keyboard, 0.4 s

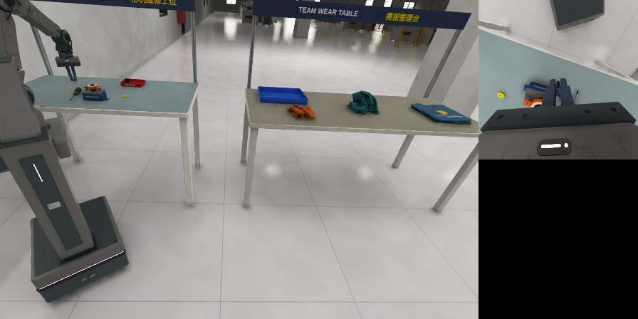R -956 449 1456, -1 100 0, -90 -1 -43, 8. Base. Camera 1476, 3 55 83, 100 -6 0

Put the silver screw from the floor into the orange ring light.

> x1 B 112 -12 -12.3
